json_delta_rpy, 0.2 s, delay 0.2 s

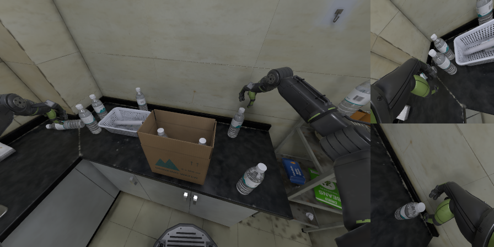R 691 -312 1050, 8 -8 -99, 96 28 5, 48, tips 15 15 124, 24 77 126, 7 78 125, -10 40 66, -22 39 60. L 556 650 1010, 8 9 -99, -96 -26 -10, 17, tips 15 -31 124, 23 -62 126, 7 -63 126, -10 -40 66, -21 -39 60. Base. Head 2 44. Camera 107 4 1439, 72 2 -69, 3 -100 0

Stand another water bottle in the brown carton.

{"right": {"position": {"x": -0.7, "y": 0.7, "z": -3.2}, "grip": 0.53, "thumb": {"thumb_x": 0.1, "thumb_y": -2.2, "thumb_z": 0.0}, "index": {"index_x": 0.0, "index_y": 3.0, "index_z": -1.0}, "middle": {"middle_x": 0.0, "middle_y": 1.2, "middle_z": 0.0}}}
